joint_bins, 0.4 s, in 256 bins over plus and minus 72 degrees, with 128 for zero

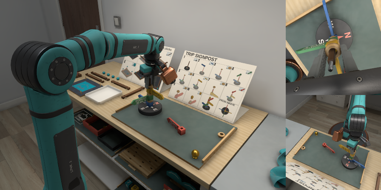R joints -25 0 102 8 75 115, 595 281 164, 0 14 -99, 100 -3 0, 31. Camera 39 -519 624, 47 75 -47, 83 -55 -3

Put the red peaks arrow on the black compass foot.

128 128 127 128 129 128 101
